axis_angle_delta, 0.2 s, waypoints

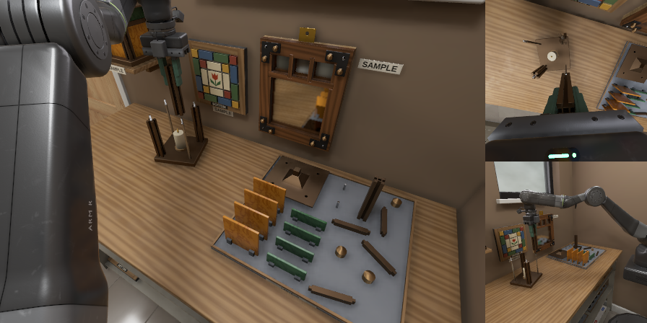R 670 392 310, -1 -1 -100, 31 -95 0, 24. Base. Camera 188 -128 596, 64 40 -66, 51 -86 -3

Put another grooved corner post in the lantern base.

position: 0.0 0.1 -0.7; rotation: -0.10 -0.49 -0.86 0.9; gripper: 0.0
base: 0.0 0.0 0.0
